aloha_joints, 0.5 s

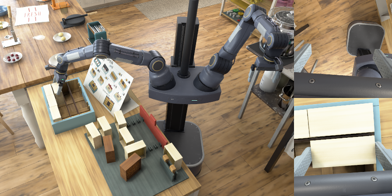R joints 68 47 -45 63 62 48 -61, 102 -838 115, 19 -36 -91, -89 -46 0, 107. L joints 0 -1 0 84 -20 97 -2, 363 328 456, 0 0 -100, 0 -100 0, 110. Torso joints 573. Base. Camera 1408 -217 1314, -72 -1 -70, -4 100 2
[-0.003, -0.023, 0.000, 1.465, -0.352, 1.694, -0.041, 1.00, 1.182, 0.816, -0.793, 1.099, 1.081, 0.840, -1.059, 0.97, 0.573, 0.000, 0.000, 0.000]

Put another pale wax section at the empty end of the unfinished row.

[-0.004, -0.023, 0.000, 1.465, -0.352, 1.694, -0.041, 1.00, 1.176, 0.816, -0.799, 1.103, 1.073, 0.837, -1.055, 1.00, 0.572, 0.000, 0.000, 0.000]
